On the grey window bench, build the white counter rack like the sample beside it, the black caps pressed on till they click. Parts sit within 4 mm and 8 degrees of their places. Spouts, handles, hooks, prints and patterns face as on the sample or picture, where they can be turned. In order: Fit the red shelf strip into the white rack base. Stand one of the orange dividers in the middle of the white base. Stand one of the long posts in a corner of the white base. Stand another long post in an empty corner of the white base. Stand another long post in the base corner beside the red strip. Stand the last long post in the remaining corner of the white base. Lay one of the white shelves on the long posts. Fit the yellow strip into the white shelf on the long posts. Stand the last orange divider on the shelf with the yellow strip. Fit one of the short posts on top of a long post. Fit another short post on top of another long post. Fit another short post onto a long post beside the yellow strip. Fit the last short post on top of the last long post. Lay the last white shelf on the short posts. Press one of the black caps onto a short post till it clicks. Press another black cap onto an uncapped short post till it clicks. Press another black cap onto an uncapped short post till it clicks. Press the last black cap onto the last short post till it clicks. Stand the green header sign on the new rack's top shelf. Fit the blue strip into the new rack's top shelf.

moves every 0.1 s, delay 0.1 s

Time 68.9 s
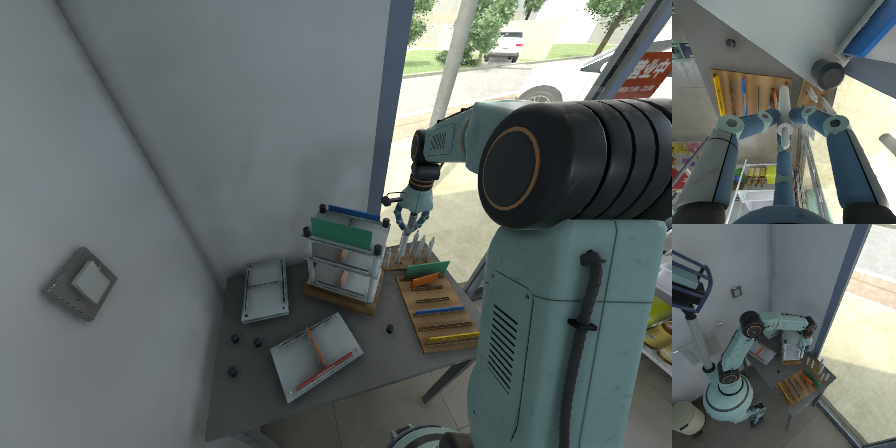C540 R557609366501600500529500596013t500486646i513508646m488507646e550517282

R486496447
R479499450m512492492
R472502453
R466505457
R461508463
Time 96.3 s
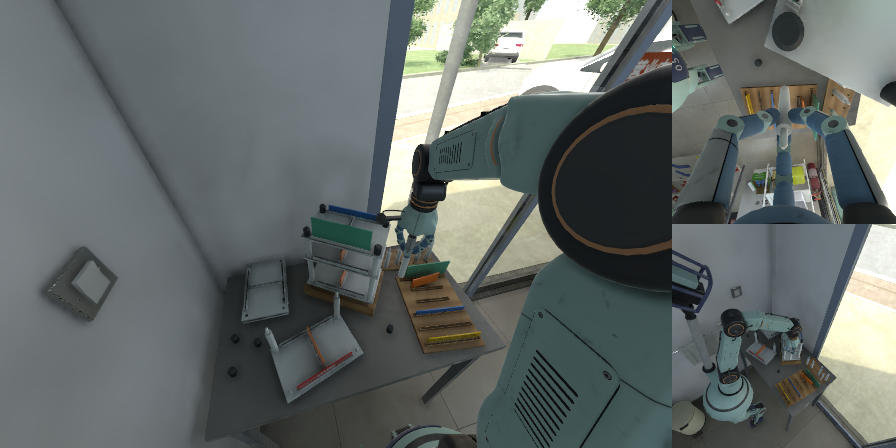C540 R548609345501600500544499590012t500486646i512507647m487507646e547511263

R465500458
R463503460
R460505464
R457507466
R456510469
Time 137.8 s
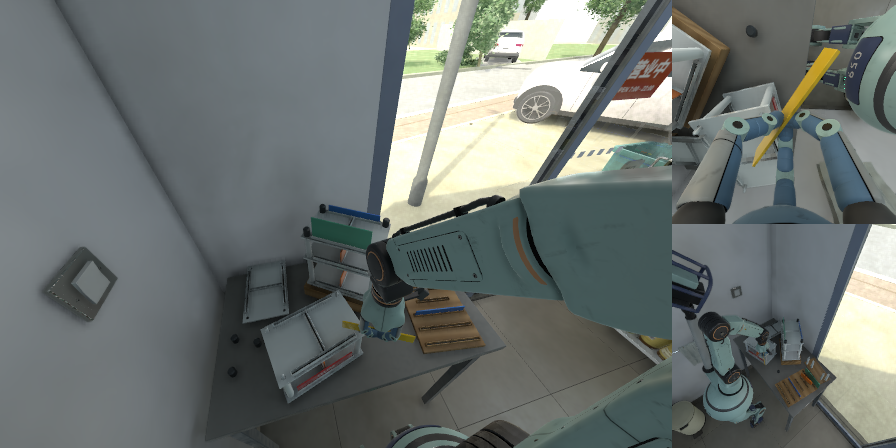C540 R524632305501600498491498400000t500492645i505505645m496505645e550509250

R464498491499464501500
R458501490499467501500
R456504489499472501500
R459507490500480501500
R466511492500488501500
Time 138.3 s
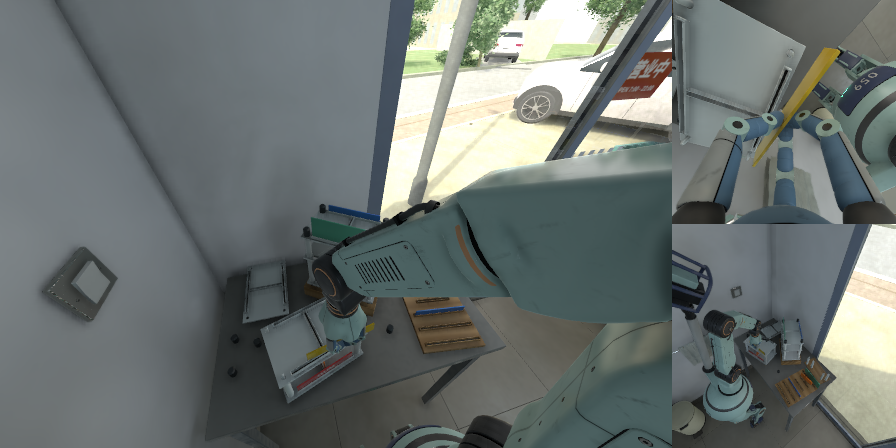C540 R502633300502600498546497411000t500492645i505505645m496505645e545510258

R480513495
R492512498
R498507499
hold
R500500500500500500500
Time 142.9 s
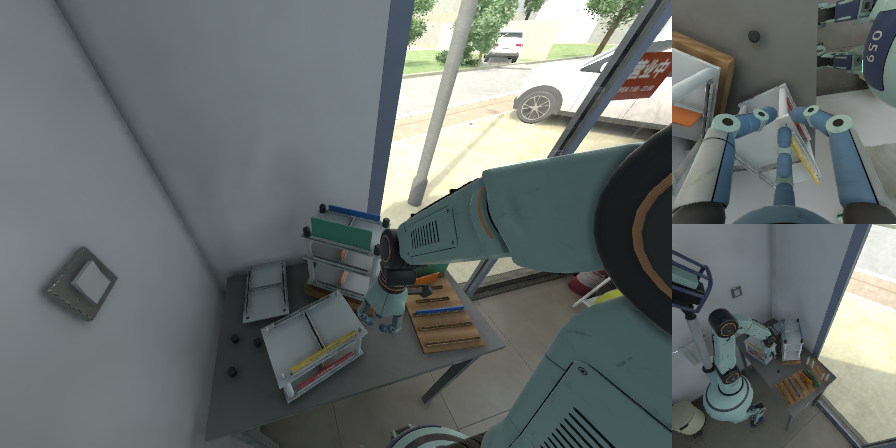C540 R532637317491600496447492416019t500482647i515509646m485509646e546511262

R528511520500538502500
R527511521500538502500
R526512522501538501500
R525512523501539501500
R524511523501539502500
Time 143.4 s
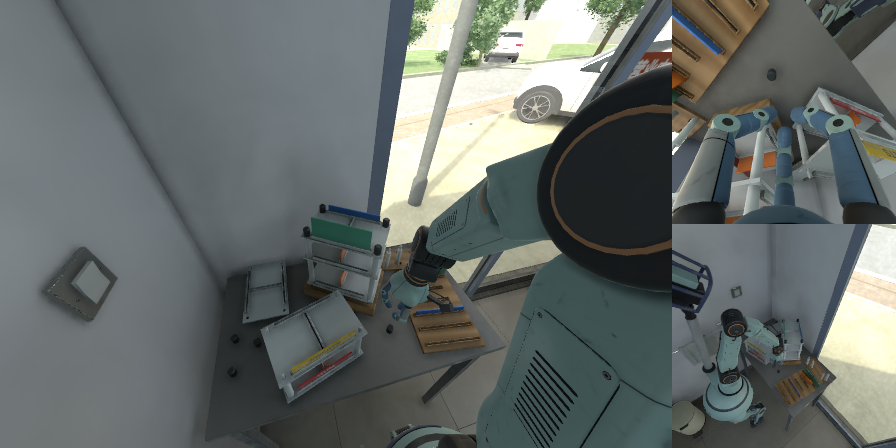C540 R546644329487599504404489473019t500482647i515509646m485509646e549513273

R523510524501538502500
R523510524502538501500
R522511525502539500500
R521510526502538500500
R521510527502538501500
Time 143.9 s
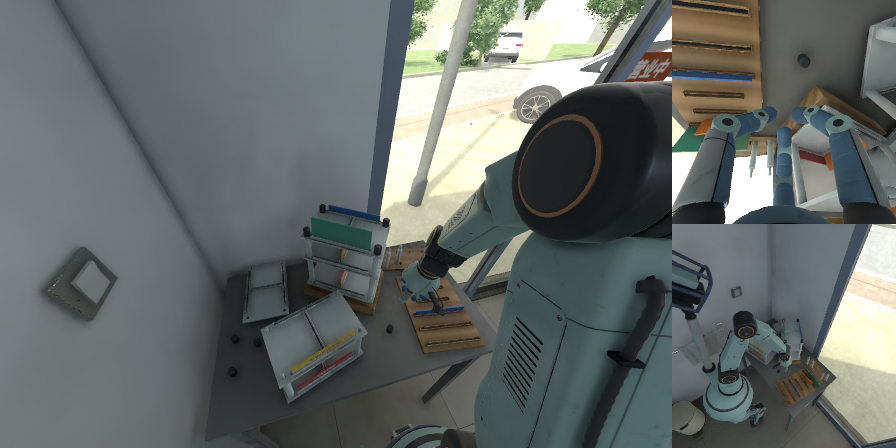C540 R558649343492599515411486543019t500482647i515509646m485509646e552518284

R521510528503539501500
R521511531503538500500
R523513536502536499500
R524516539502531499500
R522517538502522499500
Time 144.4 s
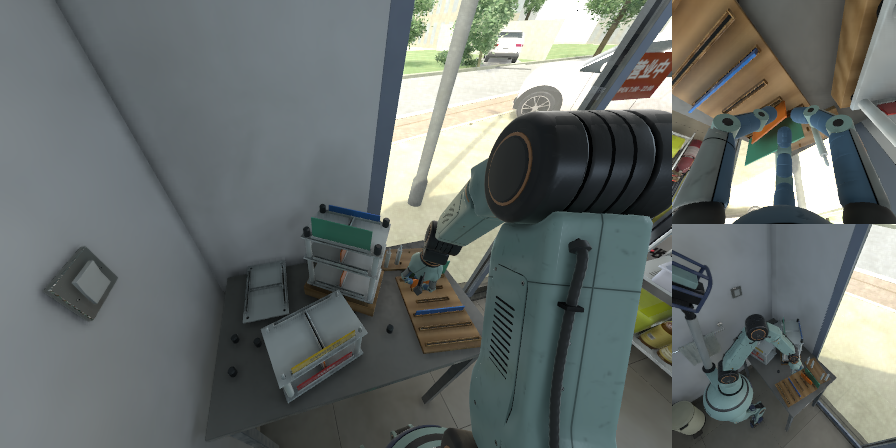C540 R571656361505598520458484589019t500482647i515509646m485509646e556526298

R518517531501514500500
R512515519501507500500
R506511508
hold
R500501500
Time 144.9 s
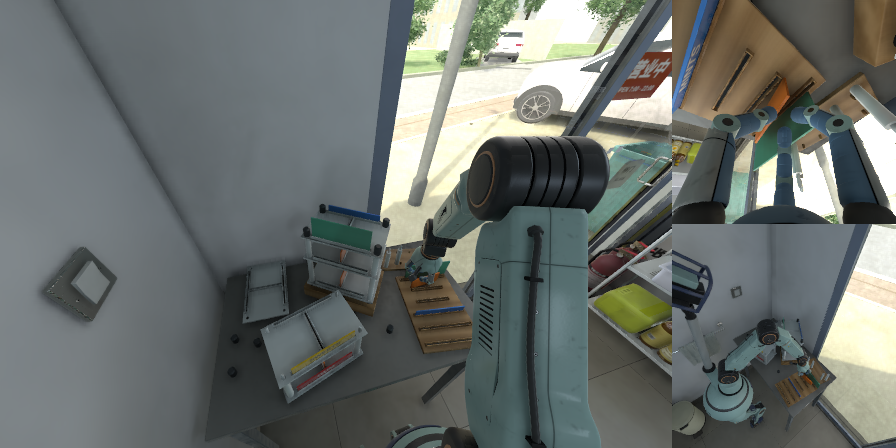C540 R577663370507598520470483594019t500482647i515509646m485509646e559533307

hold
hold
R499503501
R499507501
R499513500500501499500
R499517500
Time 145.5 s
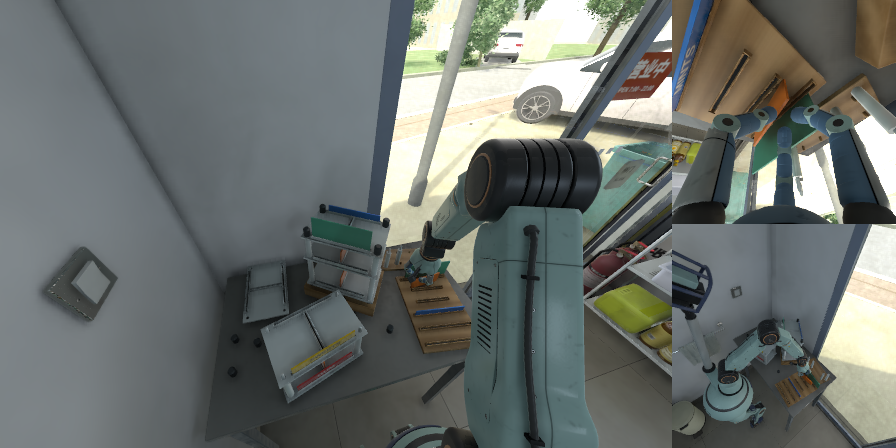C540 R577666371508598520470483594019t500482647i515509646m485509646e559535309

R500515500
R500509500
R500504499
R500501500
hold
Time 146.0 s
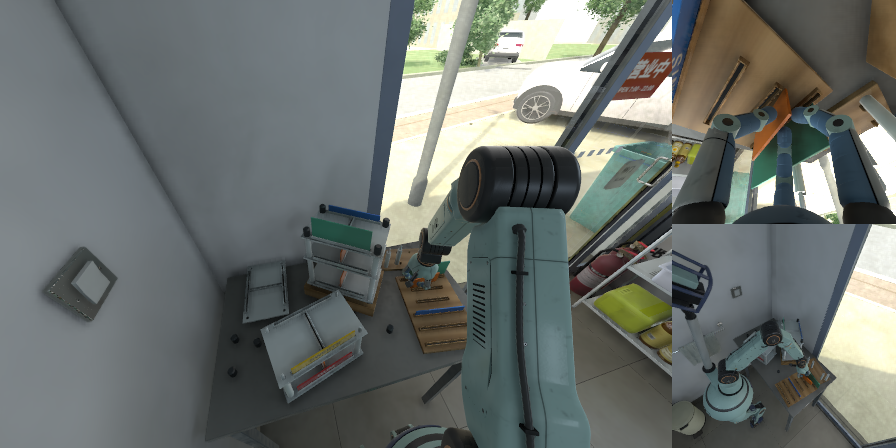C540 R577670371509598520470483594019t500482647i515509646m485509646e559538311

hold
Rt500506500i497497501m503497501
hold
Rt500506500i496497500m504497500
Rt500506500i495497500m505497500
Rt500506500i495497500m505497500
Rt500501499i495497499m505497499
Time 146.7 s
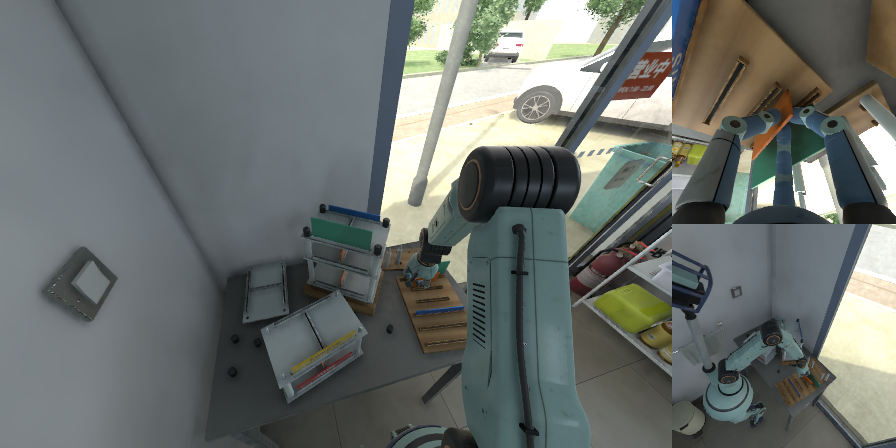C540 R577670371509598520470483594009t500489648i511507647m489507647e559538311

Ri494496499m506496499
Rt500504498i497497498m503497498
Rt500523488i478486483m521487484
Rt500537473i463478460m536478461
R500499500t500544460i457474441m542474441
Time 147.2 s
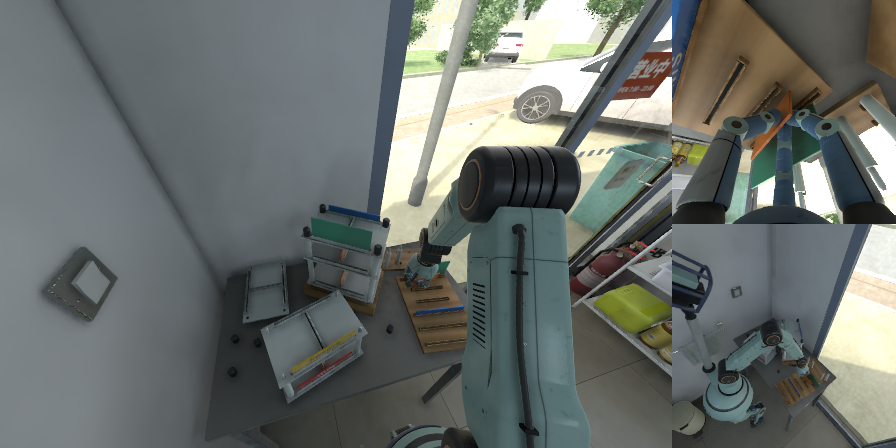C540 R577670371509598520470483594000t500491647i506505646m494505646e559538311

R500494500t500542461i459473443m541474443
R500487500t500541463i459473443m541474443
R500478499
R499469496
R497459492499502500500
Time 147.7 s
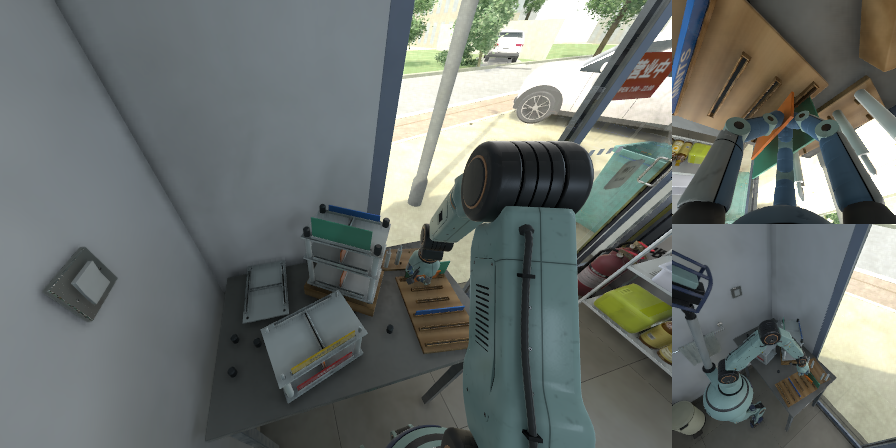C540 R577663370509598520470483594000t500492646i504505645m495505645e558532305

R495453487499506500500
R491453480499510500500
R486457474498513500500
R481461470498517500500
R477465468498520500500
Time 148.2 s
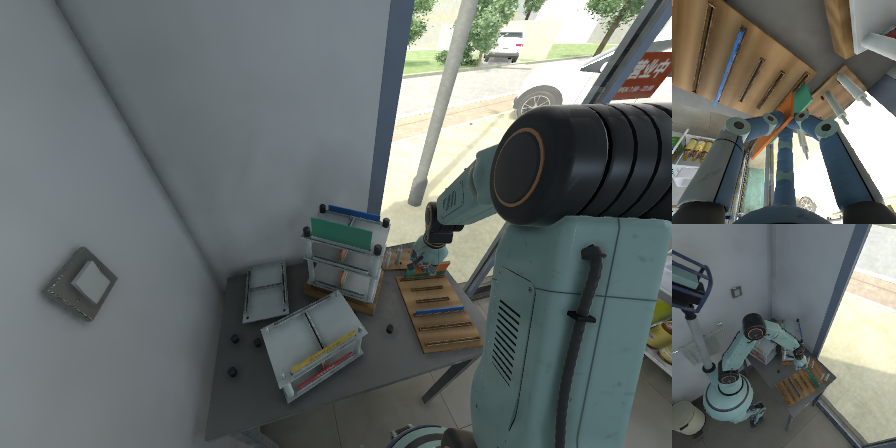C540 R573641362511598518483484597000t500492646i504505645m495505645e553520289

R473469467497521500500
R469472467497522500500
R466475467497523500500
R463477469497522501500
R461479471497522502500
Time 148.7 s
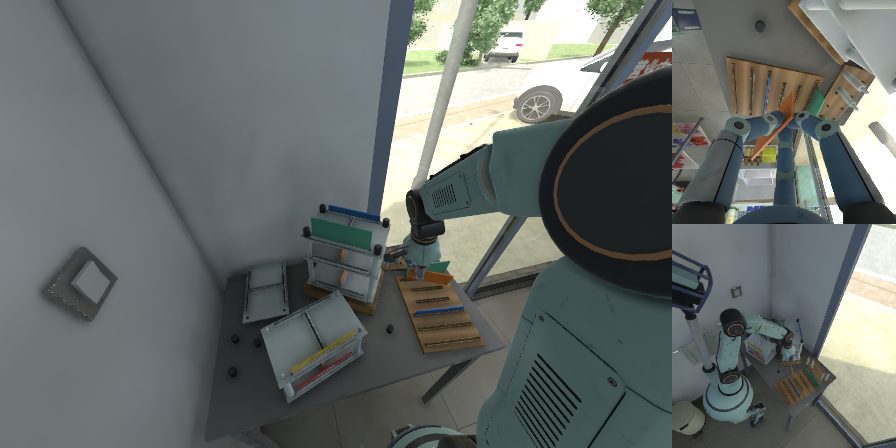C540 R556623342518598508527488596000t500492646i504505645m495505645e547511265

R459479472497522502500
R457480474497522501500
R455481476497523502500
R454483479497522502500
R452484481497522502500
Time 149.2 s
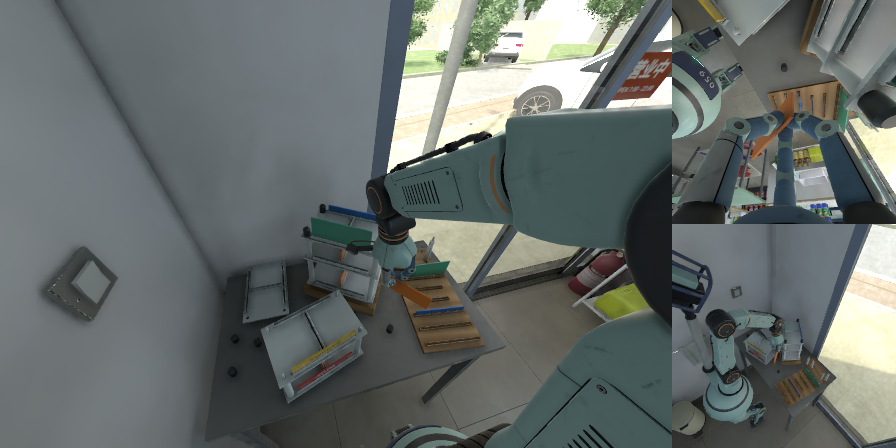C540 R534612327517599497564491577000t500492646i504505645m495505645e547510256

R450486484498520502500
R449489487498517502500
R447493490498513502500
R446498493499510502500
R449507497
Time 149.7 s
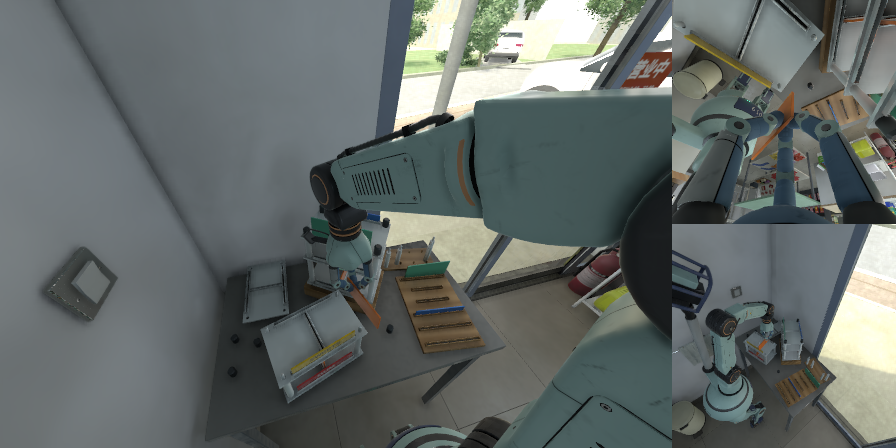C540 R507605320513599490584494554000t500492646i504505645m495505645e543511261

R453516501499502501500
R460529504
R469539506500501501500
R480544505
R489544503
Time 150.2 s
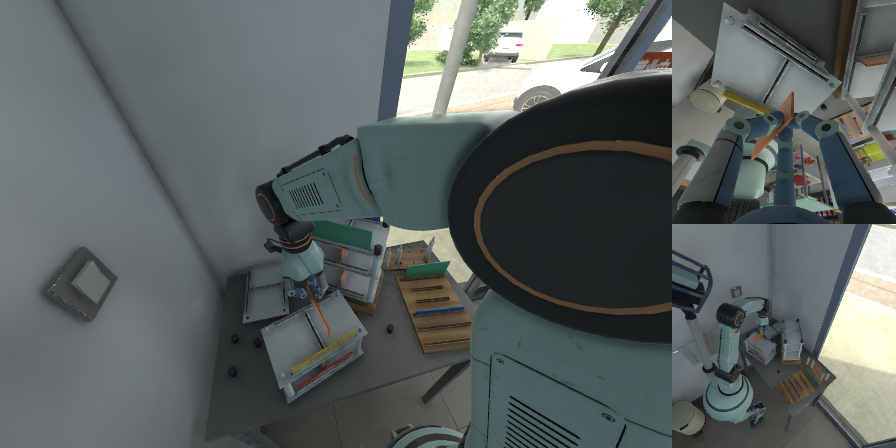C540 R486619321512599489586495550000t500492646i504505645m495505645e530516274

R496533502
R499521501
R500510500
hold
hold
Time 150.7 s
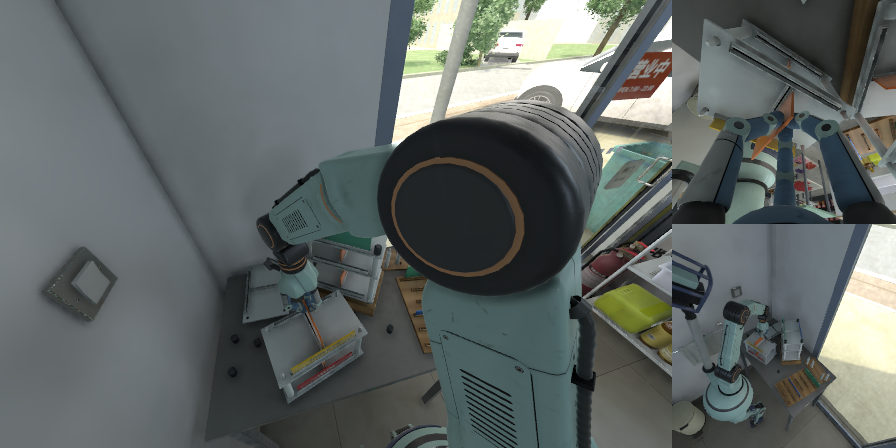C540 R484632322512599490586495550000t500492646i504505645m495505645e526519278

hold
R500500500499499501500
R501501500498498503500
R501502500497498503500
R501504500498499502500
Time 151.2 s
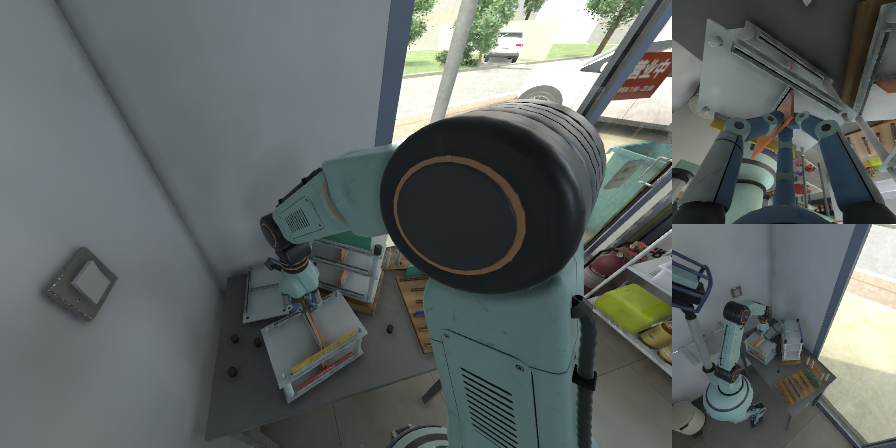C540 R484632322509599487585499552000t500492646i504505645m495505645e526519279

R500505499499499502500
R500505499499499501500
R500504500
R500505501
R500505500
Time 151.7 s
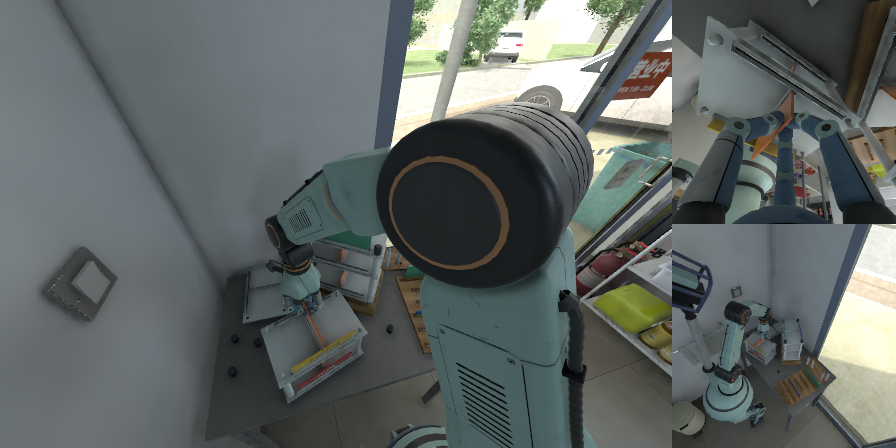C540 R484635322507599486585501553000t500492646i504505645m495505645e525520280

R500505500
R500503500
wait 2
Rt500524484i473483476m527483476
Rt500500501i499500500m501500500
Rt500498500i502501500m498501500
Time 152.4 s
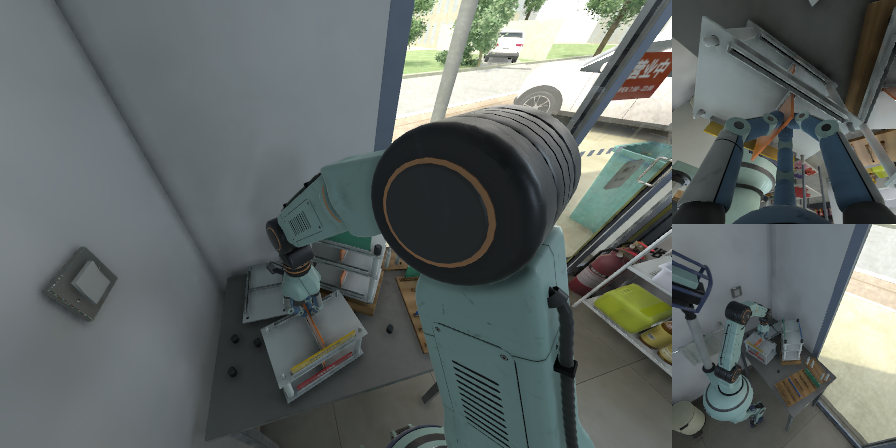C540 R484636322507599486585501553000t500492646i504506645m495505645e525520281

Rt500496500i503501500m497502500
Rt500490499i509504500m492504500
Rt500486499i512504500m489504500
Rt500489500
Rt500495500
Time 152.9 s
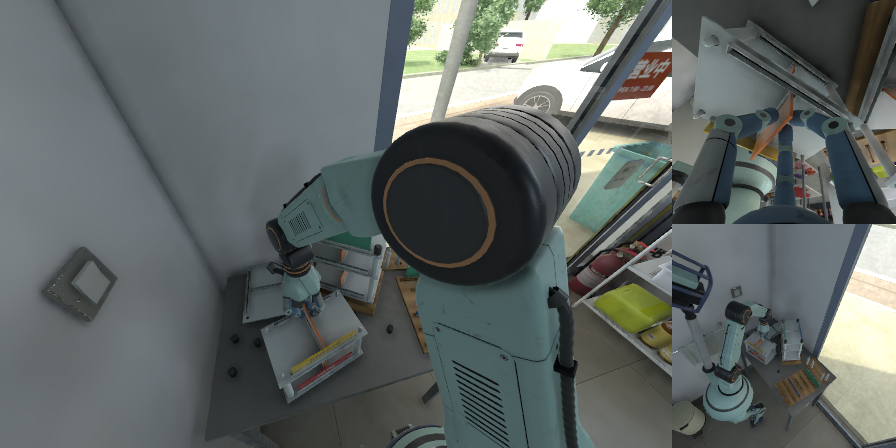C540 R484636321507599486585501553021t500479646i514510646m486510646e525520281

Ri504501501m497501501
hold
R500496500t500501500
R500489500m499500500
R501479500
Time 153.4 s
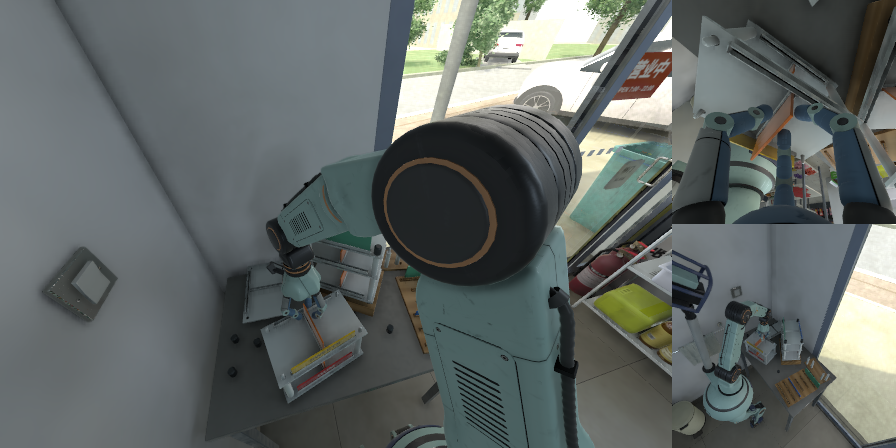C540 R484635321507599486585501553029t500477646i519511647m481511647e526520280

R501467501
R503458503
R505451506
R509449511
R514449516500500500500
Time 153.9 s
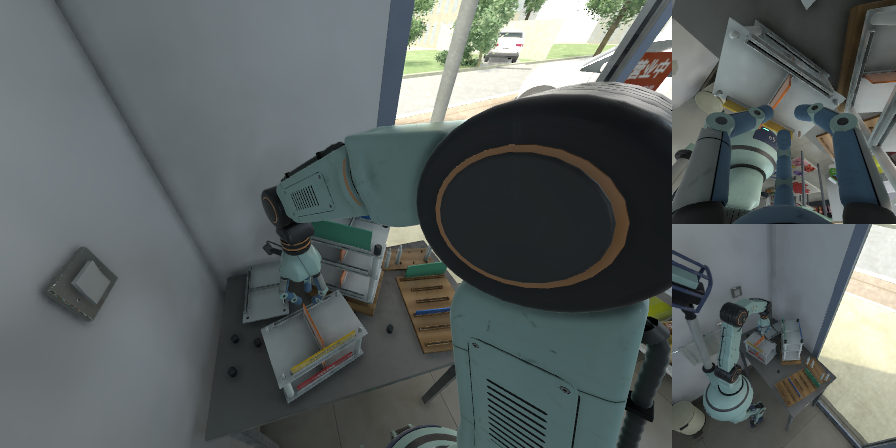C540 R486613323507599486585501553029t500477646i519511647m480511647e533515272

R519454522501500500500
R524459527501500500500
R528465531501500500500
R531472534502500500500
R534478536502499500500
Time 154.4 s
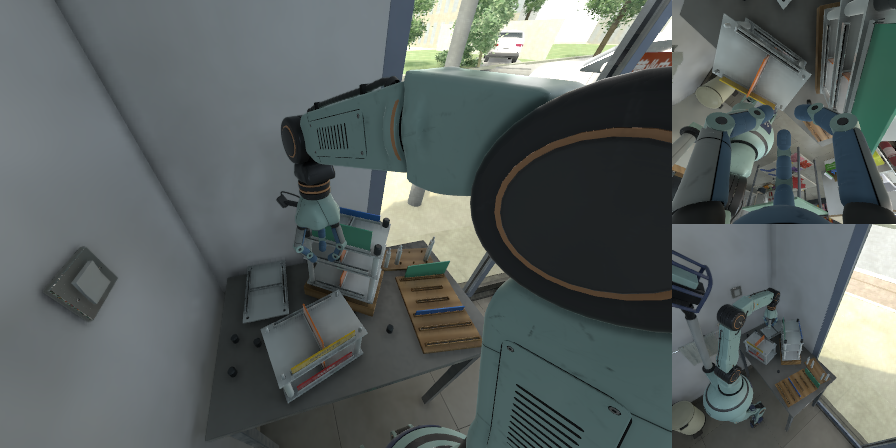C540 R498591337506599488585501553029t500477646i519511647m480511647e538514272

R537483537502499500500
R539487538502500500500
R539490538502500500500
R539494538502499501500
R541496537502499501500
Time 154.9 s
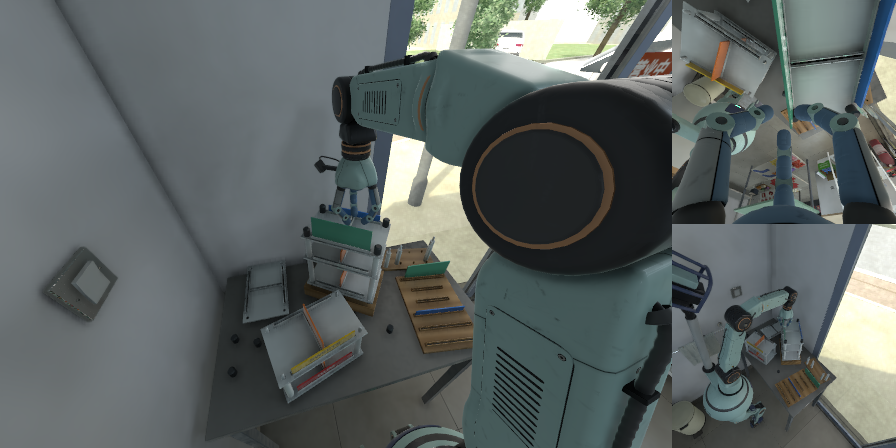C540 R519583357504599491584501554029t500477646i519511647m480511647e541517281

R541499537502500500500
R540503537503500500500
R539509537
R537517536502499500500
R531527533503499501500
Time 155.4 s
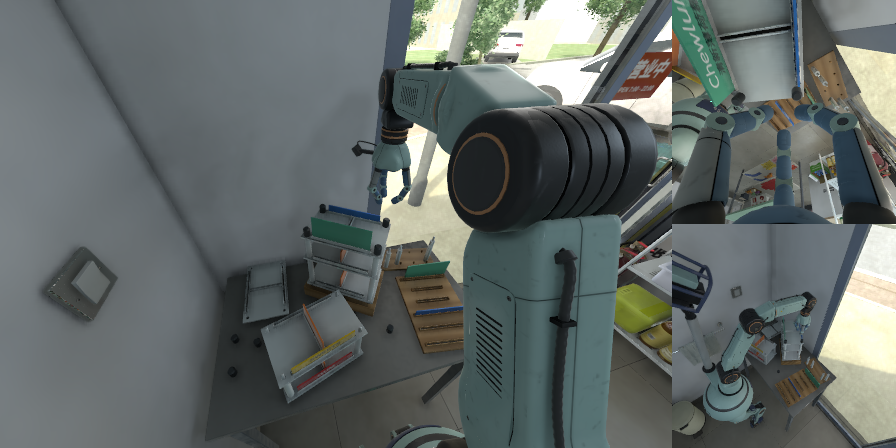C540 R541584377503600494584501554029t500477646i519511647m480511647e546525297

R525537528
R519545522502500500500
R513551517502500500500
R509553513503500501500
R506553510
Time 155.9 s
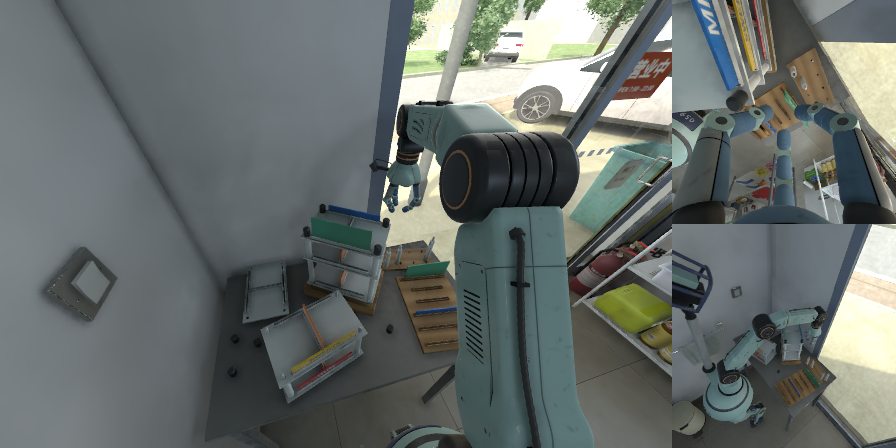C540 R552607390501600497584501555029t500477646i519511647m480511647e550534307

R505555507
R503556505501499500500
R502553503
R501550502501500500500
R500541501
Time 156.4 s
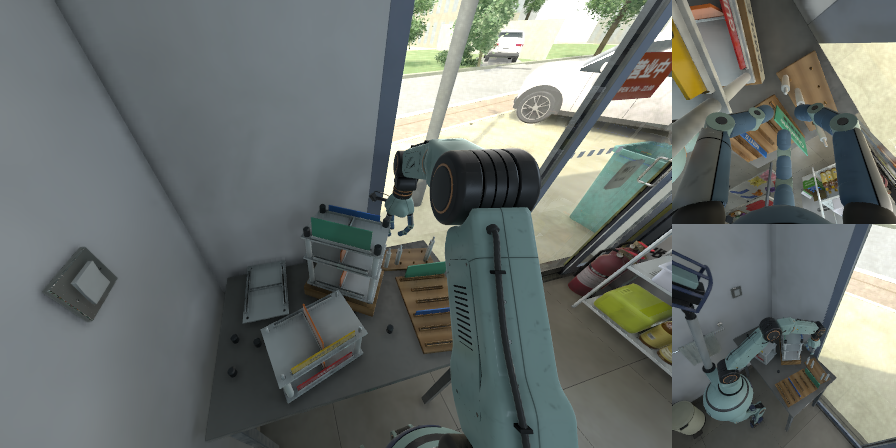C540 R554637394500600498583501556029t500477646i519511647m480511647e551543316

R500527500501500500500
R500515500
R500506500
hold
hold
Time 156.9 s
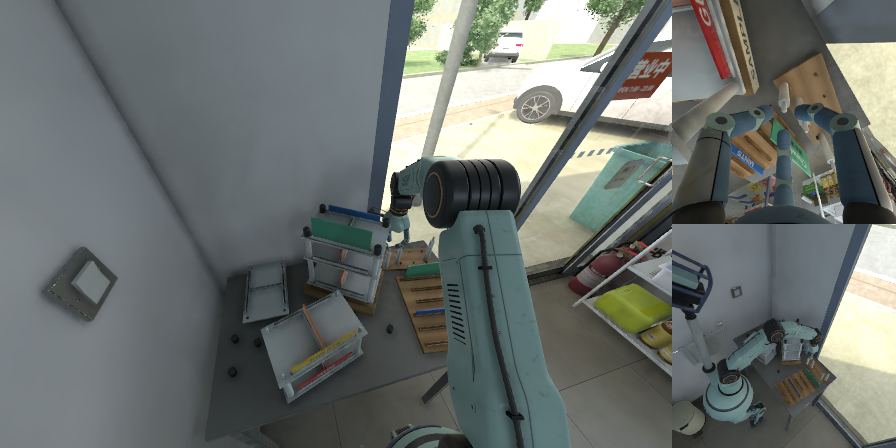C540 R554648394500600500583500555029t500477646i519511647m480511647e551545318

hold
R500503500
R500508500
R500516500
R500522500
R500525501
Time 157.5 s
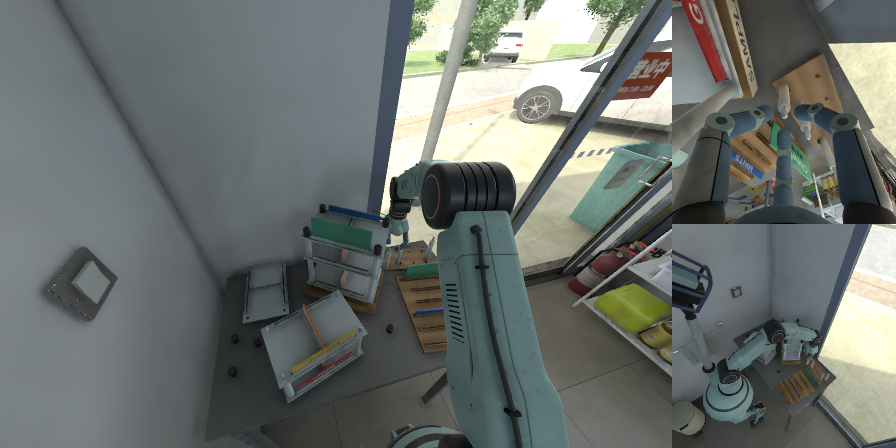C540 R554654394500600499583500555029t500477646i519511647m480511647e551548320

R500524501
R500519500
R500511500
R500505500
hold
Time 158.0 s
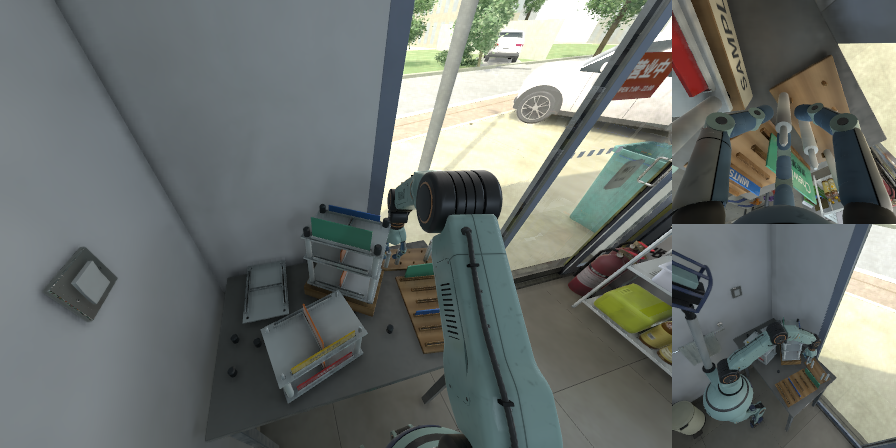C540 R554663395500600499583500555029t500477646i519511647m480511647e551552323

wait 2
Rt500504500i495497500m505497500
hold
Rt500504501
Rt500504501i495497500m505497500
Rt500505500i495497500m505497500
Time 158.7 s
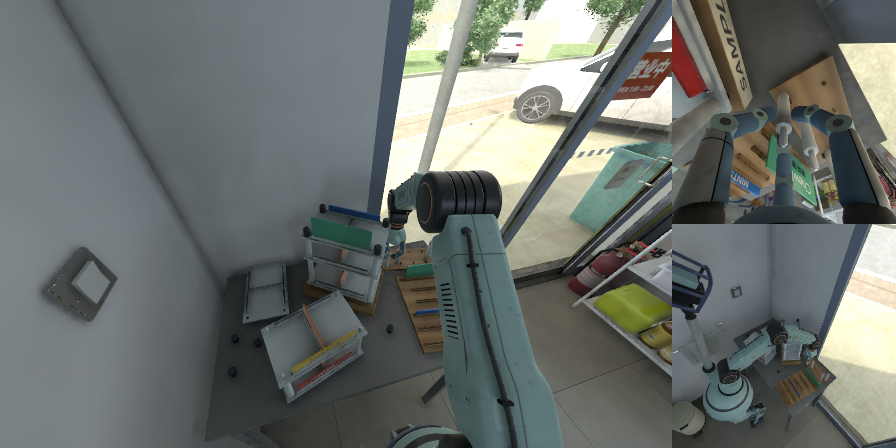C540 R554663395500600500583500555019t500482647i515509647m485509647e551552323

Rt500506500i495497500m505497500
Rt500502499i498499499m502499499
Rt500506497i493496496m507496496
Rt500510495i487493492m512493492
Rt500512494i485491491m515492491
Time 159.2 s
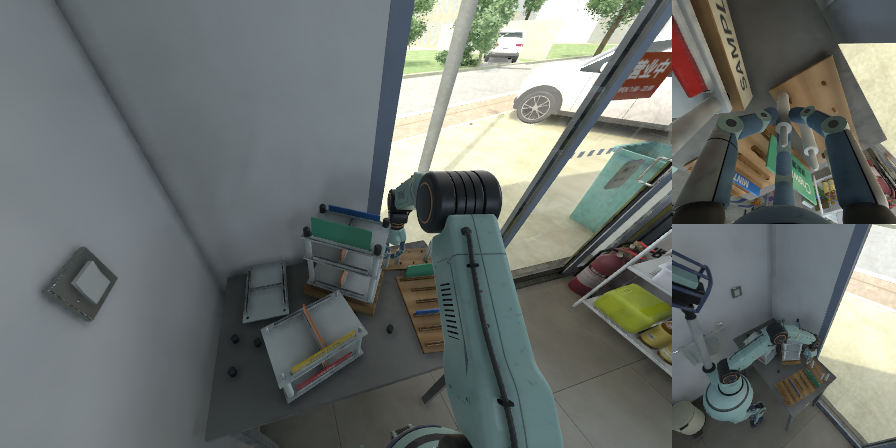C540 R554663395500600500583500555013t500485647i512507647m488507647e551552323

R500496500
R500490500
R500483500m513492492
R500477499
R499468499
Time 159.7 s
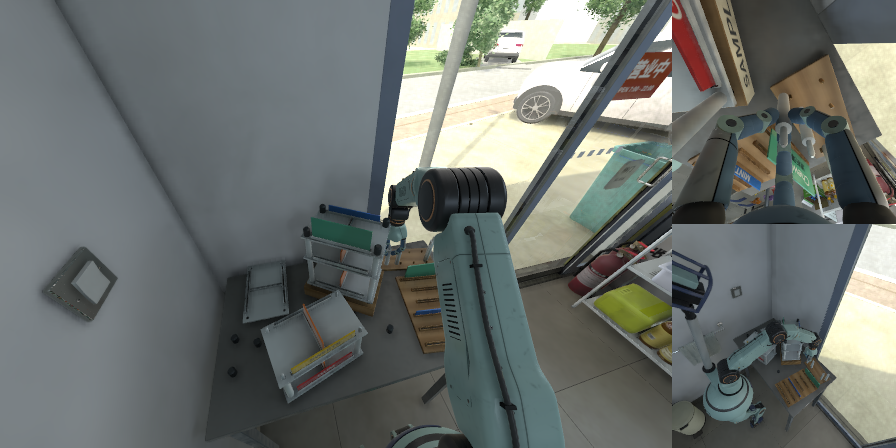C540 R554656394500600500583500555013t500485647i512507647m488507646e551549321

R499457499
R498449500
R498447499
R497446498499500500500
R495446497
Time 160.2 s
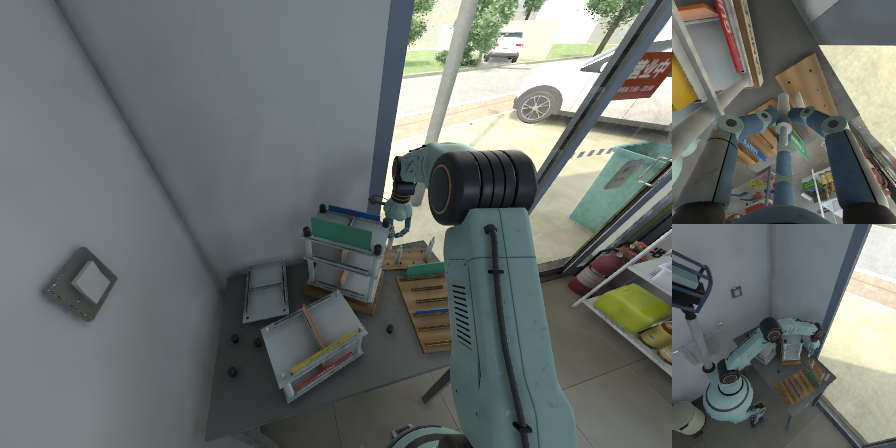C540 R553629394500600500583500555013t500485647i512507647m488507646e550538312

R493446496
R492446494
R491447493
R489447492
R485449489
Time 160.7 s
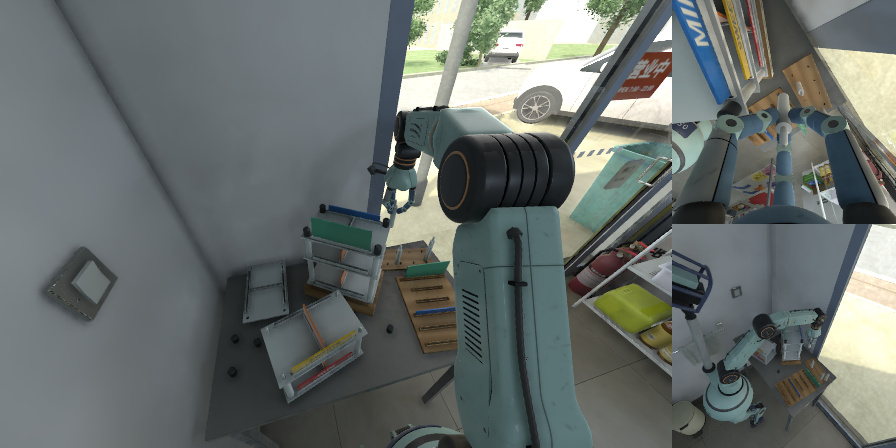C540 R548599390500600500583500555013t500485647i512507647m488507646e548531304

R481452485
R477456480
R473462475
R469470470
R465477466
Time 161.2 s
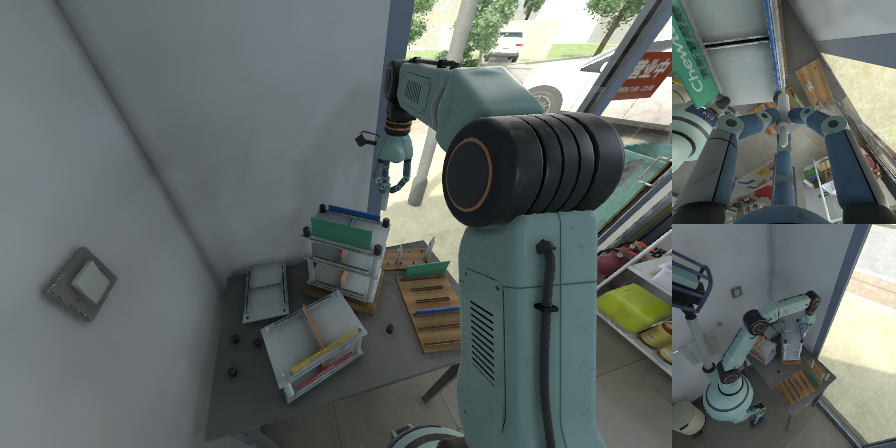C540 R537578380501600500583500555013t500485647i512507647m488507646e545525296

R463482464
R462487463
R461491464
R460493464
R459496463
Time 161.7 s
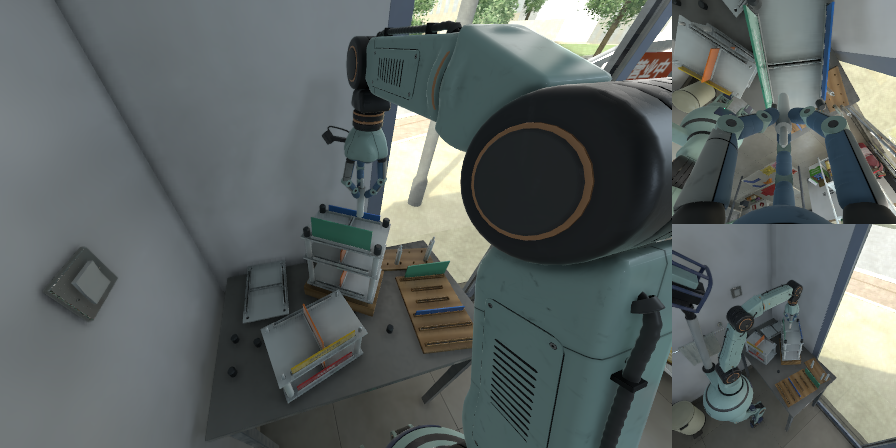C540 R514570358501600500583499555013t500485647i512507647m488507646e540515277

R460498464
R459501464
R458504465
R459507466
R459510466
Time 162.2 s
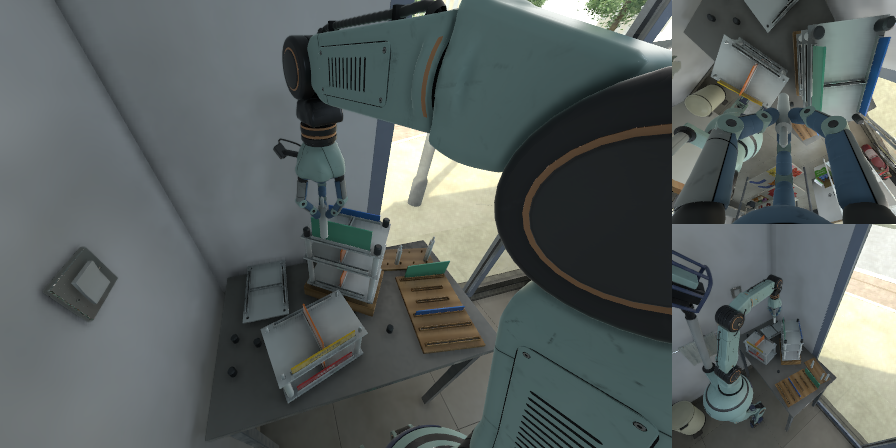C540 R492572339501600500583499555013t500485647i512507647m488507646e539513267

R460514467
R460519468
R462525471
R465531473
R469537476
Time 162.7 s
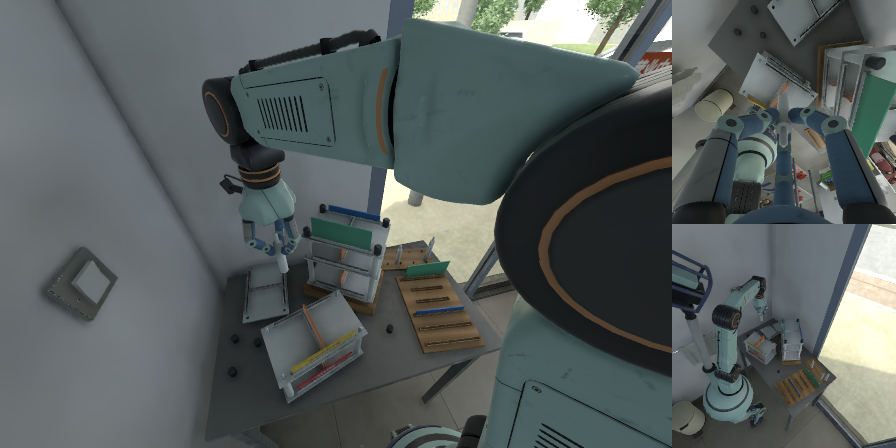C540 R471583322501600500583499555013t500485647i512507647m488507646e535513266

R473541479
R477546483
R483549488
R488550492
R493548495
